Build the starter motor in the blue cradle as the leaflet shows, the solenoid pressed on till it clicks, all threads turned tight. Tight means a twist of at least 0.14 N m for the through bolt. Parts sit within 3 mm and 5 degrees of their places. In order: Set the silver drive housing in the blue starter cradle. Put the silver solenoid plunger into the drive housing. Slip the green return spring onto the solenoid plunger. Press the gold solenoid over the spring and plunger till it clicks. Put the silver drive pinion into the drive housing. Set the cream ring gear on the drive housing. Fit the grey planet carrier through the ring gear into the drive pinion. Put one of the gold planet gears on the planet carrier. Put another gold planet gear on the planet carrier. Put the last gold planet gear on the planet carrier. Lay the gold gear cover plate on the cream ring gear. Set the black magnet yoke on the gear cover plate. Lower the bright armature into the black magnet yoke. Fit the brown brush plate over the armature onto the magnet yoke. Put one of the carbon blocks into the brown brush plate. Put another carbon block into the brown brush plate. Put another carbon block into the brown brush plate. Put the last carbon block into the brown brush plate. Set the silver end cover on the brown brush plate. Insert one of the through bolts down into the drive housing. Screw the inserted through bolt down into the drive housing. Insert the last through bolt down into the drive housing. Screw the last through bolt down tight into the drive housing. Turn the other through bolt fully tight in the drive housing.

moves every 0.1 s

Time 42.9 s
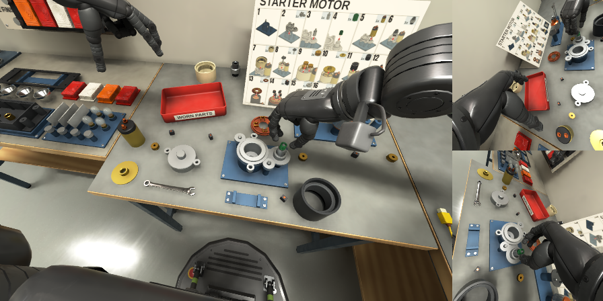C557 R529582310500600501427499568024t515527625i523566626m506566626r490540566l478539559e621541265 L448554343500600500414500449096t515512623i524395624m506394625r490460568l478461561e380552291

R515491501500501500500e507497488 L493508495500505500500t500489501i500514501m500511500
R527484503500502500500e511494479 L486517492500509500500t500489501i500514500m500512500
R537477505500503500500 L479525489500512500500t500487500i500510500m500512500
R543473506500503500500 L475531487500515500500t500495500i500505500m500505500
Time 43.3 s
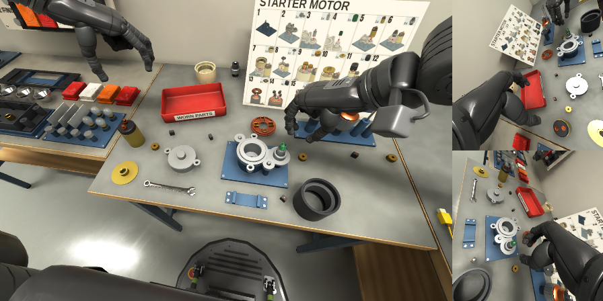C557 R537578311500600501428500570024t515527625i523566626m506566626r490540566l478539559e625540257 L444559341500600500410500457079t515501624i524409625m506405625r490460566l479461560e376555286

R547472507500503500500 L472533486500516500500t500494500m500505500
R548472508500503500500 L473533487500516500500t500494500i500503500l500500499
R548472507500503500500 L474533487500516500500t500482500i499508500m500508499r500500498l500500498
R548472507500503500500 L478531490500514500500t500497500i500501500m500501500r500500499l500500499
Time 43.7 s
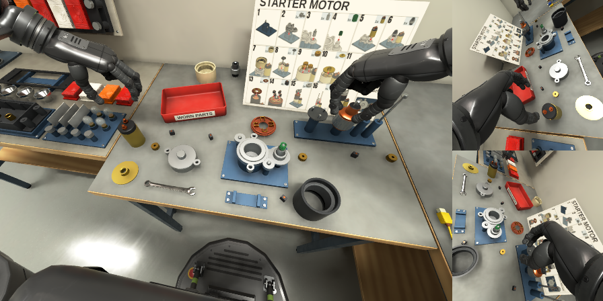C557 R558565315500600501432499573024t515527625i523566626m506566626r490540566l478539559e630540246 L431575335500600500402500481061t515490624i524415625m506412625r490460566l479461559e369557274

R547472507499503500500 L485526493500511500500t500503500i500497500m501500500r500500501
R546472507499503499500e501495488 L492522495500508501500r500500501l500500501
R544474507500503499500e501493492 L497518497500505501500
R536482505 L499512498t500502500
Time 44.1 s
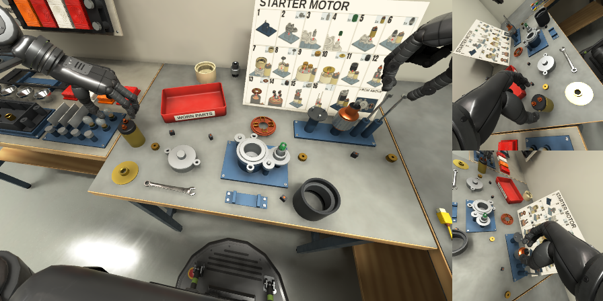C557 R577554318500600500435500576024t515527625i523566626m506566626r490540566l478539559e631539241 L427585333500600500400500493065t515493624i524413625m507413625r490460566l478461560e368558270

R523495503500502500500 L500504499500501500500
R511502501
R504503500
hold
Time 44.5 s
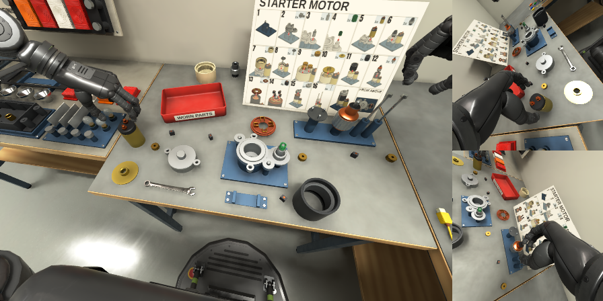C557 R583554319500600500436500577024t515527625i523566626m506566626r490540566l478539559e632540240 L427586333500600500400500494066t515494624i524413625m507413625r490460566l478461560e367558270

L500499499
R500499499
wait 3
L501499498
hold
hold
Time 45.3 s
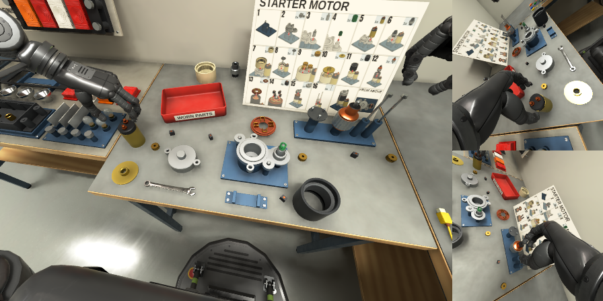C557 R584554319500600500436500577024t515527625i523566626m506566626r490540566l478539559e632540240 L427586333500600500400500494066t515494624i524413625m507413625r490460566l478461560e367558270

hold
L500508501
L500517502
L500524501
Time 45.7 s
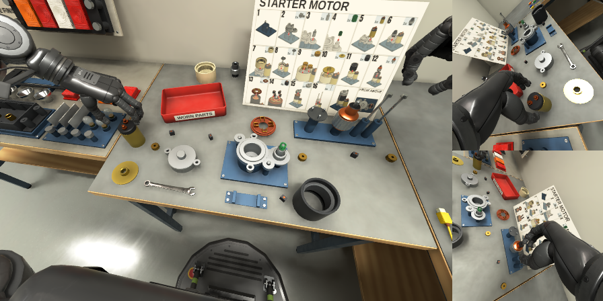C557 R583554319500600500436500577024t515527625i523566626m506566626r490540566l478539559e632540240 L427591334500600500400500494066t515494624i524413625m507413625r490460566l478461560e367558270

L500525500
L501521499500500500500
L501514499
L500506499
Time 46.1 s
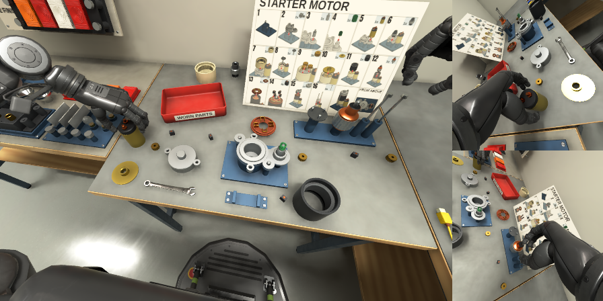C557 R583554319500600500436500577024t515527625i523566626m506566626r490540566l478539559e632540240 L427599334500600500400500494066t515494624i524413625m507413625r490460566l478461560e367559269

hold
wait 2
Lt500495500i500505500m500505500
hold
Li500505500m500505500
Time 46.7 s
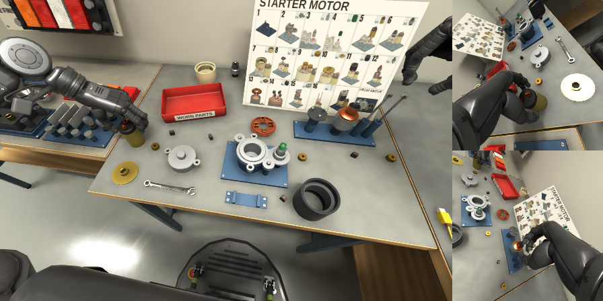C557 R583554319500600500436500577024t515527625i523566626m506566626r490540566l478539559e632540240 L427599334500600500400500494062t515492624i524415625m507415625r490460566l478461560e367559268

Lt500496500i500505500m500505500
Lt500496500i500505500m500505500
Lt500496500i500505500m500505500
Lt500496500i500505500m500505500
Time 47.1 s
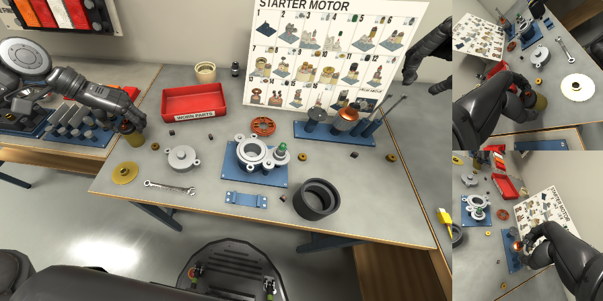C557 R583554319500600500436500577024t515527625i523566626m506566626r490540566l478539559e632540240 L427599334500600500400500494049t515486624i524422625m507422625r490460566l478461560e367559268

Lt500496500i500505500m500505500
Lt500496500i500505500m500505500
Lt500496500i500500499m499500500
Lt501481496i499509498m499509497r500500499l501500499
Lt503461487i498519495m499518493r500500497l501500497
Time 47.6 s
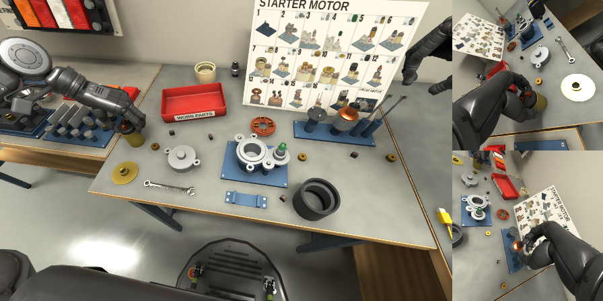C557 R583554319500600500436500577024t515527625i523566626m506566626r490540566l478539559e632540240 L427599334500600500400500494042t515483625i524425625m506425625r490460566l479461560e367559268

Lt506448476i497528492m499526489
Lr500500497
Lt506449476i497530491m500528489r500500497l501500497
hold
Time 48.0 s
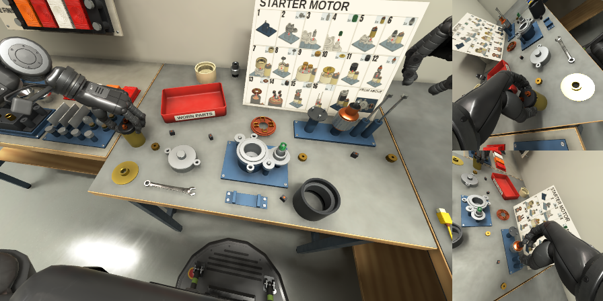C557 R584554319500600500436500577024t515527625i523566626m506566626r490540566l478539559e632540240 L427599334500600500400500494039t515480624i524426625m506426625r490460562l479461556e367559268

Li497530490r500500497
Lt506449475r500500497l500500498
hold
L500497499
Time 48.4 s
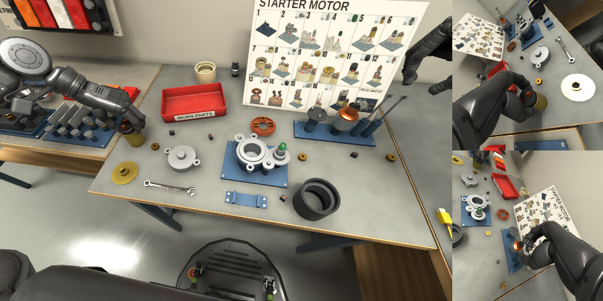C557 R583554319500600500436500577024t515527625i523566626m506566626r490540566l478539559e632540240 L427599334500600500400500494039t514480624i525427625m509426625r490460559l479461553e367559268

L501488499500497500500t508448474r500499498l500499498
L504476499500494500500
L511467497501488500500
L520465494500484500500r500499499l500499499
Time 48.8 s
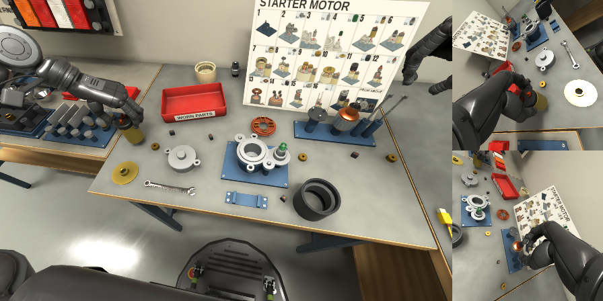C557 R584554319500600500436500577024t515527625i523566626m506566626r490540566l478539559e632540240 L429592333500600500401500486039t514480624i525427625m509426625r490459557l479460552e367558268

L529472492500481500500
L534481491500481500500
L538488490500480499500t509448474r499499499l500499500e502498506
L539489491501480499500
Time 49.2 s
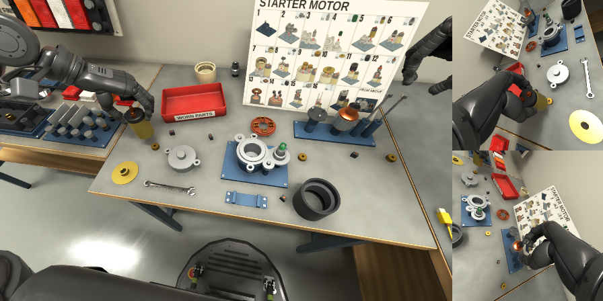C557 R583554319500600500436500577024t515527625i523566626m506566626r490540566l478539559e632540240 L440584331500600500407499463039t514480624i525427625m509426625r490459557l478459551e367557270

L540490490501480500500
L540491490500480500500
L540490490500480499500
L540490490500480499500
